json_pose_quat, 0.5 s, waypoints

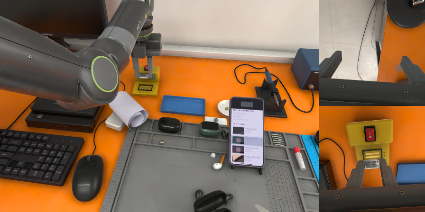R 587 -410 70, 1 -1 -100, 7 -100 1, 29. L 607 429 213, 0 0 -100, 0 -100 0, 110. Camera 6 -558 475, 73 13 -67, 16 -99 -2
{"right": {"position": [0.587, -0.410, 0.070], "rotation": [0.003, 0.999, 0.034, 0.003], "gripper": 0.029}, "left": {"position": [0.607, 0.429, 0.213], "rotation": [0.001, -1.000, 0.000, 0.001], "gripper": 0.110}}

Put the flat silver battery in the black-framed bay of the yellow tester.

{"right": {"position": [0.587, -0.412, 0.055], "rotation": [0.001, 0.999, 0.032, 0.002], "gripper": 0.000}}
